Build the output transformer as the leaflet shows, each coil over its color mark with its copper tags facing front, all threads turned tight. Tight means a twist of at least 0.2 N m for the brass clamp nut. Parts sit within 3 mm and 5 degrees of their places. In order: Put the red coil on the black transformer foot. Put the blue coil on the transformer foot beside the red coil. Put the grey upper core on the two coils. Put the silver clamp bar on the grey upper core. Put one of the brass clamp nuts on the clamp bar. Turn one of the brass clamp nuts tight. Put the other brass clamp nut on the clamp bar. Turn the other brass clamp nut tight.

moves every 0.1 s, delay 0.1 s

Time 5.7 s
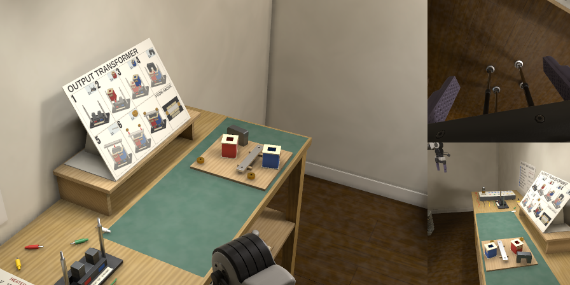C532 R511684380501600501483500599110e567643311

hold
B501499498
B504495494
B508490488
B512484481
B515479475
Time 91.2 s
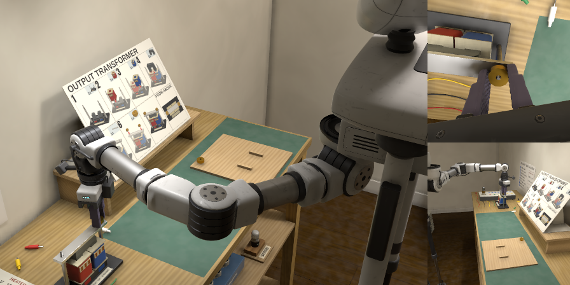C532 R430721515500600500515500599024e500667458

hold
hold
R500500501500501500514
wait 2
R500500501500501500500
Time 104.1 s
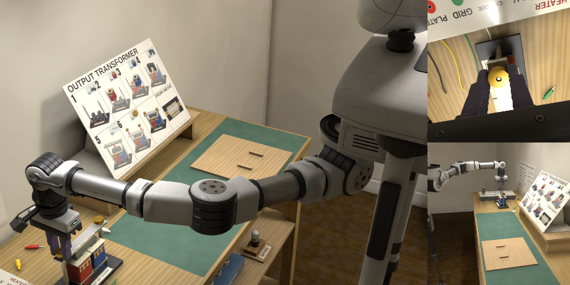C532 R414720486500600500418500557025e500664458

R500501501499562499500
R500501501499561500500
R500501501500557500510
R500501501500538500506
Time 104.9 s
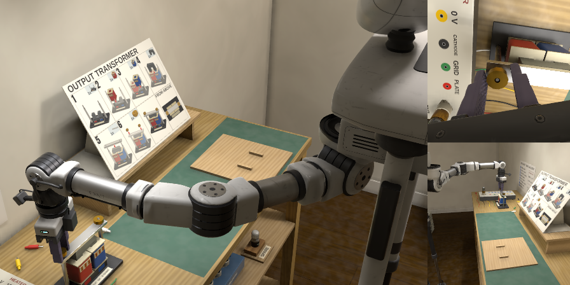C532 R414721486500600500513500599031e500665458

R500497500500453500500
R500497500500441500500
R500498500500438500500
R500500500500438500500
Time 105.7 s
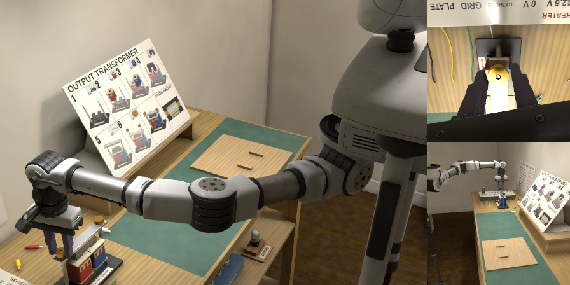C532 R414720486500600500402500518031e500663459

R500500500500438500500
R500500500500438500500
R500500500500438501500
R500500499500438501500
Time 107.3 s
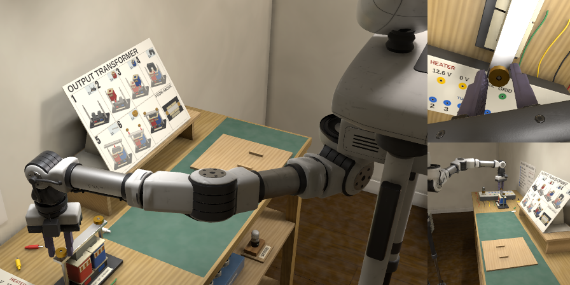C532 R414720486500600500599500516031e500658460

hold
hold
R500500500500500499500
hold
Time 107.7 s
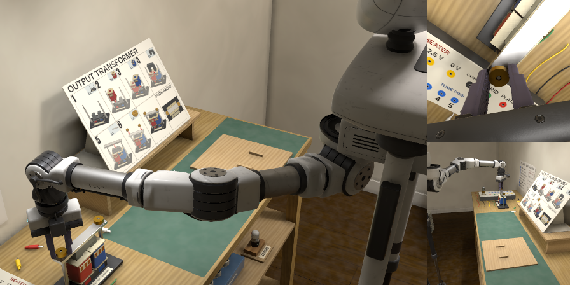C532 R414720486500600500592500538025e501657459

hold
hold
R500500500500524500500
R500500500500548500500
R500500500500561500500
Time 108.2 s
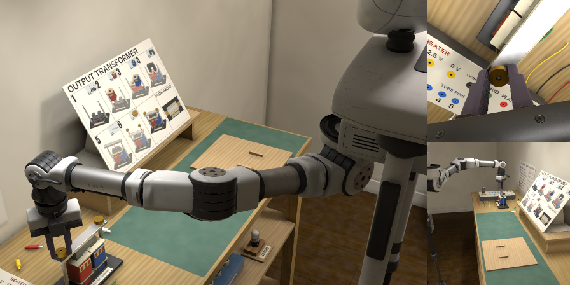C532 R414720486500600500596500528025e500657460

R500500500500562500500
R500500500500562499500
R499500500499562499500
R499500500499562500500
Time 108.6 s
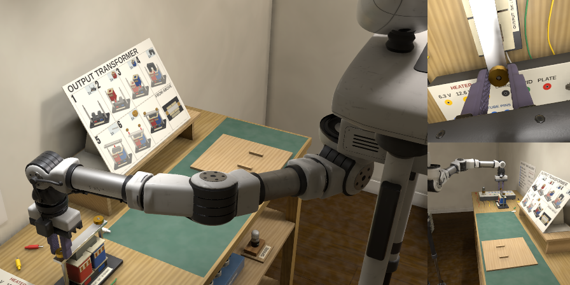C532 R414720486500600500584500445025e500659459

R499501500500562500500
R499501500500562500500
R499501501500562500500
R499501501500562500500
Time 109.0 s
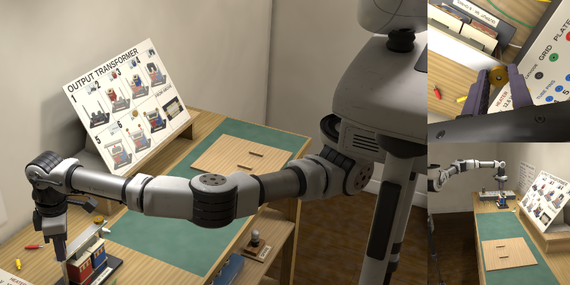C532 R414720486500600500512500401025e500661459

R499501501500562499500
R499501501500563499500
R499501501500563500500
R499501501500562500500
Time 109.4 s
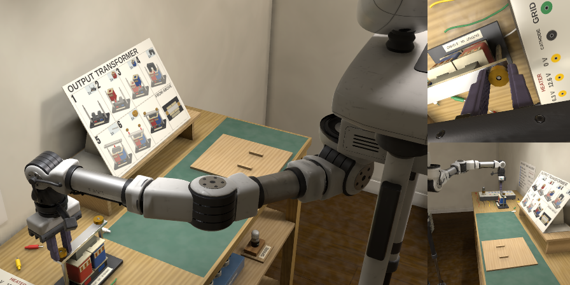C532 R414720485501600500431500427025e500662459

R499501501500562500500
R499501501500562500500
R500501502500562500500
R500501502500562499500
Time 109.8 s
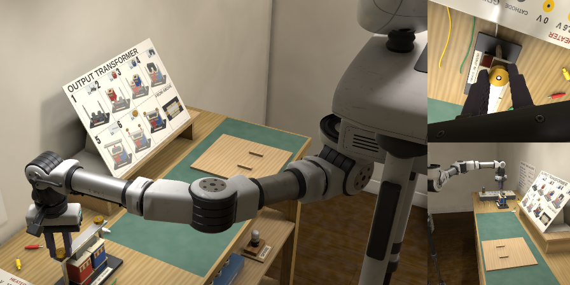C532 R414720485500600500400500506025e500663458

R500501502500562499500
R500501501500562499500
R500501501500562499500
R500501501500563499500
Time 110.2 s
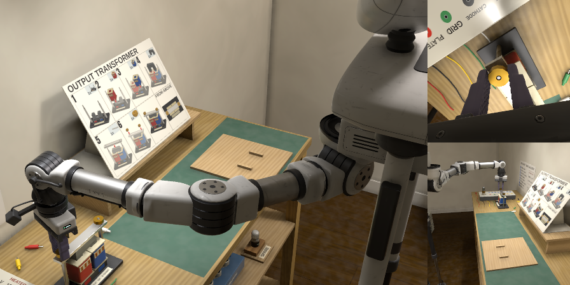C532 R414720486500600500440500580025e500664458

R500500501500559499510
R500500501500538500507
R500500501500515500500
hold
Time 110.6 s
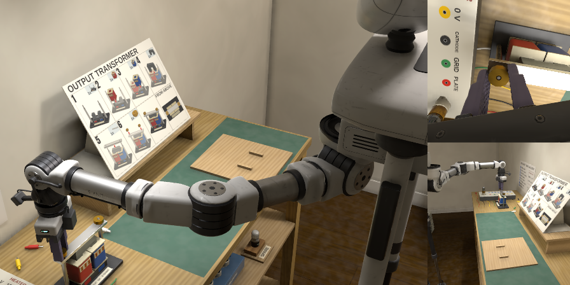C532 R414720486500600500512500599031e500665458

R500501500500496500500
R500501499500476500500
R500500499500453500500
R500499500500440500500
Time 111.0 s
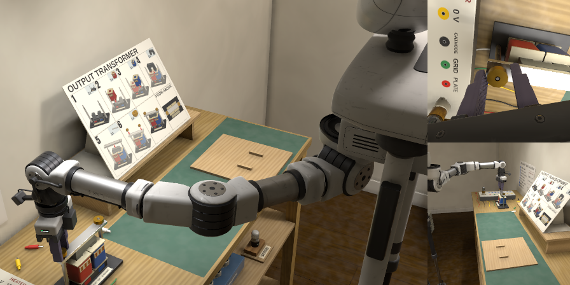C532 R414720486500600500502500600032e500665458

R500500500500438500500
R500500500500438500500
R500500500500438501500
R500500500500438501500
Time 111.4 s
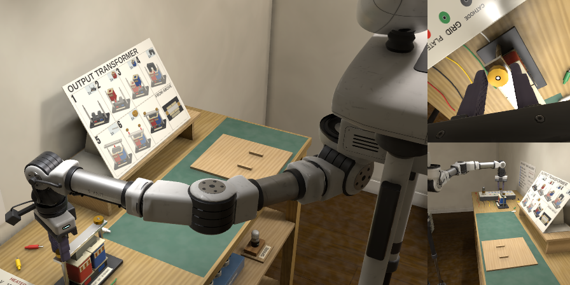C532 R414720486500600500426500567032e500664459

R500500500500438501500
R500500500500438500500e501502500
R500500500501439500500
R500500500501438501500
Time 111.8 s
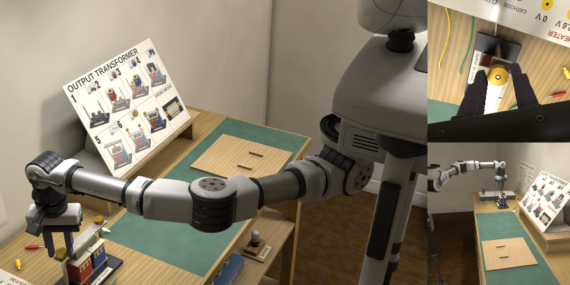C532 R414720486500600500401500486032e500663459

R500500500500438501500
R500500500500438500500
R500500500500438500500
R500500500500438500500
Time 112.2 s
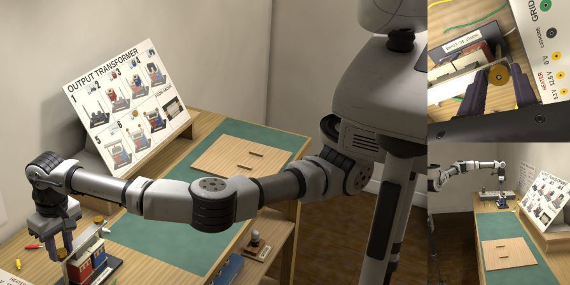C532 R414720486500600500447500415032e500663459

R500500500500438501500
R500500500500438501500
R500500500500438501500
R500500500500439500500
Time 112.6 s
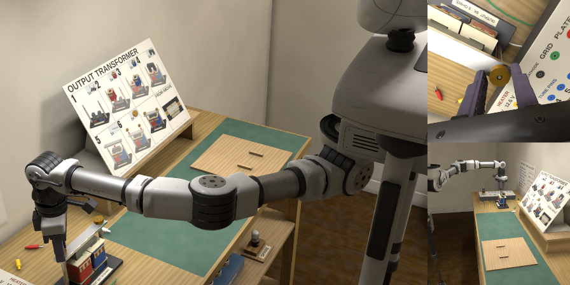C532 R414720486500600500531500405032e500661459

R500500500501439500500
R500500500501438501500
R500500500500438501500
R501500500500438500500
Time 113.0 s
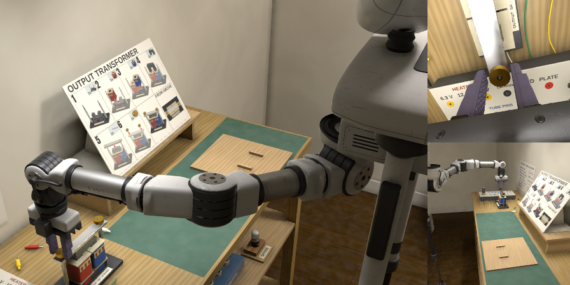C532 R413720486500600500593500462032e500660459

R500499500500442500483
R500499500500462500500
hold
R500501500500497500500
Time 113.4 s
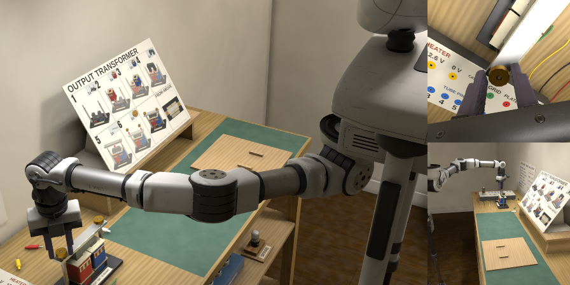C532 R414720486500600500593500535032e500658459

hold
hold
hold
hold
R500501500500525500500
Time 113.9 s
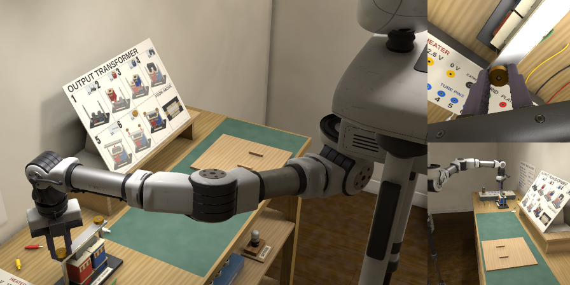C532 R414720486500600500592500538024e500658459

R500501500500549499500
R500501500500561499500
R500501500500562500500
R500500500500562500500
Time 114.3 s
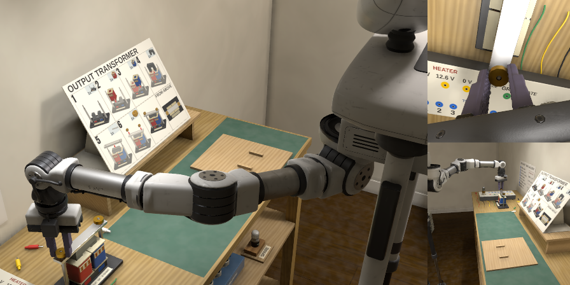C532 R414720486500600500599500485024e500659459

R499500500500562500500
R499500500500562500500
R499501500500562500500
R499500500500562500500
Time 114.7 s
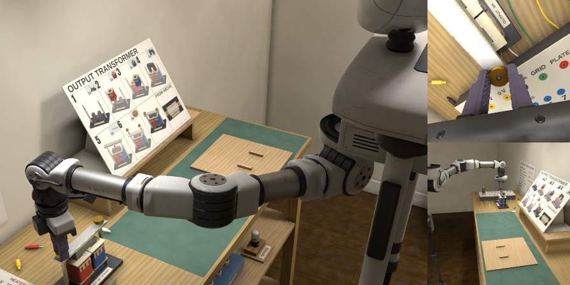C532 R414720486500600500552500415023e500661459

R499500501500562500500
R499500501499562500500
R499500501499562500500
R499501501499563500500
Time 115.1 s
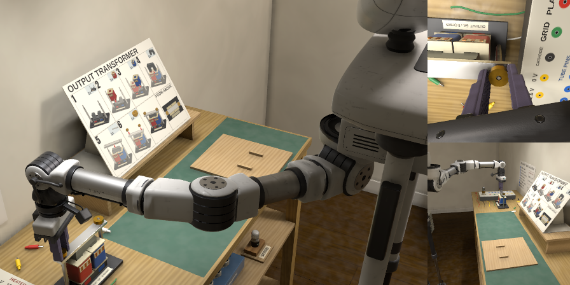C532 R414720486500600500468500405023e500662458

R499501501500563500500
R499501501500562499500
R499501501500562499500
R499501501500562499500
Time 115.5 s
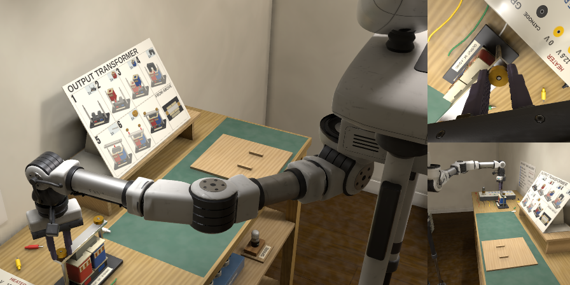C532 R414720485500600500407500464023e500663458

R500500502500562500500
R500500502500562500500
R500501502500562499500
R500501501500563499500
